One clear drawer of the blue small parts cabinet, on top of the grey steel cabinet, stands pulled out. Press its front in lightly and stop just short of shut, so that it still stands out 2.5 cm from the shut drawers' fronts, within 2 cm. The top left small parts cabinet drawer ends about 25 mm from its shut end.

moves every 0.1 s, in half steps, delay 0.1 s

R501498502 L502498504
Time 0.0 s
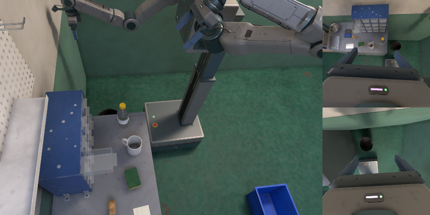C556 R390728524500600500482500598110e473707540 L527617397445582481485513598110e641591380

L497498499500498500500
L491498491500496500500
L475500477500492500500
L456504462503486501500
L432512442503478501500
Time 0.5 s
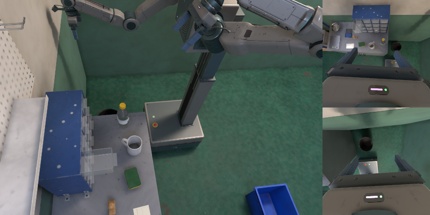C556 R390728524500600500482500598110e472707540 L524617395446582480482512598110e639590378

R501498502 L416522428504472503500
L407532419504470503500
L406540417504468503500
L410548416505468504500
L415556417505468504482
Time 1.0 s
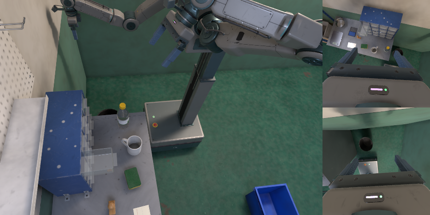C556 R390728524500600500482500598110e472707540 L505624378451582472462509592110e621585366

L423566420503468505500
L428574420503468505463
L433584422503468505500
L440590423503468505460
L448596423501468506480
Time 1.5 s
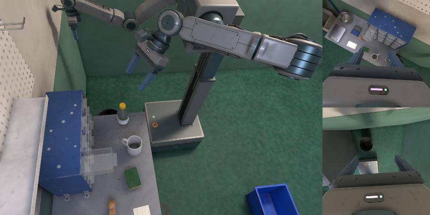C556 R390728524500600500482500598110e473707540 L488640360456582463441504581064e601589353

L456600426501470506481
L465604428498470505500
L475608430498470505482
L483612432498470505500
L491614435498472505482
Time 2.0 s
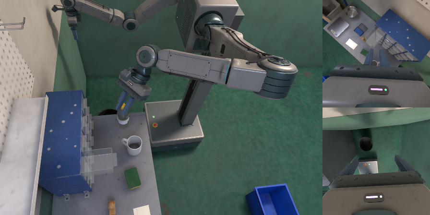C556 R390728524500600500482500598110e473707540 L479663343463581454424502565019e586599344

L500616435496472505500
L510618436496474505500
L521618440496474505500
L529616443496474505500
L535606449496476505500
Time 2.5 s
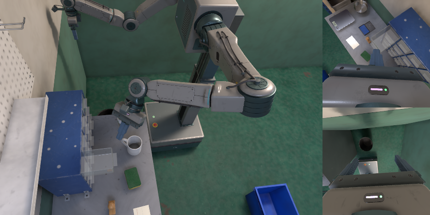C556 R390728524500600500482500598110e473707540 L480690329470578446412500548000e579614338

L535592458495480503500
L532570470495486503500
L524546481
L517524489498494501500
hold
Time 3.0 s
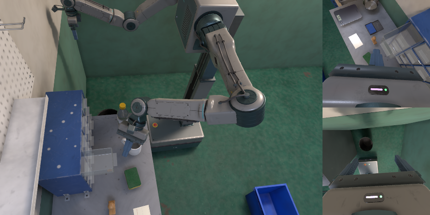C556 R390728524500600500482500598110e473707540 L486708321476576440407500537000e578624335

hold
hold
hold
hold
L506496504
L509494504
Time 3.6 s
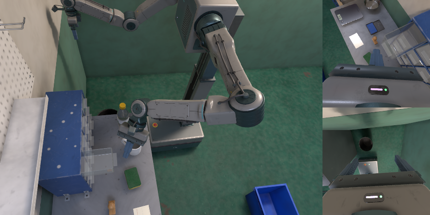C556 R390728524500600500482500598110e473707540 L486708320477576439407500536000e577624335

hold
L506492504
hold
hold
hold
L503500501
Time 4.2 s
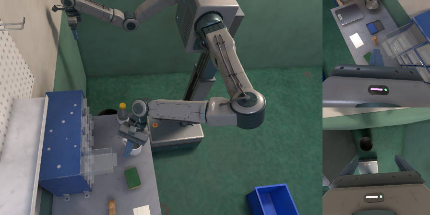C556 R390728524500600500482500598110e473707540 L487708321476576439407500536000e579626335

L501506497
L493516495
L481520494
L470518495498502501500
L462512497500504500500
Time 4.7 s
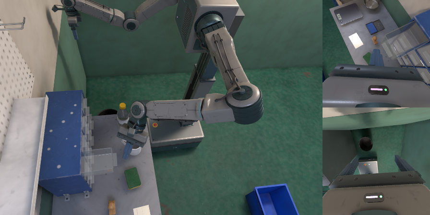C556 R390728524500600500482500598110e473707540 L485711319476576439407500536000e572618336

L460504496500508500500
L459498494500510500500
L461496493498512501500
L461496493498514501500
L459496494498514501500
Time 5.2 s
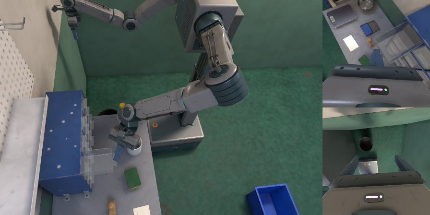C556 R390728524500600500482500598110e473707540 L476713318473575440409500541000e555607341

L457496495498514501500
L457496495498514501500
L457496495498514501500
L459494494498514501500
L462496495498514501500
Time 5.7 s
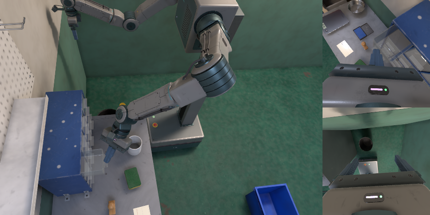C556 R390728524500600500482500598110e473707540 L466713316467574442414500550000e545603345

L462496495498514501500
L462496495498514501500
L462496495499512503500
L467496497499512503500
L477496498
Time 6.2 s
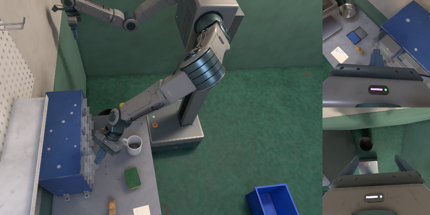C556 R390728524500600500482500598110e473707540 L457713314460574445419500559000e537602349

L487494500498506501500
hold
hold
L501496502500500500500
hold
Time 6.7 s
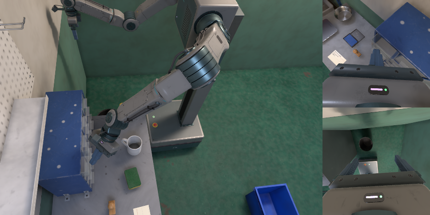C556 R390728524500600500482500598110e473707540 L454712313458573446422500562000e535602350

hold
L511496503500498500500
L522494507500494500540
L543488510502488499540
L560478512502482499540
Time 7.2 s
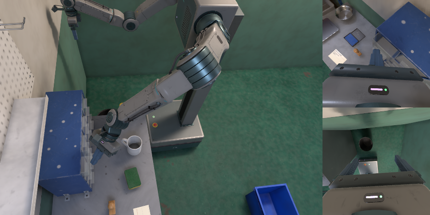C556 R390728524500600500482500598110e473707540 L455712314459573446420500561000e536602349

L573460512502478499540
L578446512502474499540
L573430512502474499540
L564424512502476499540
R501498502 L550422510502480499540
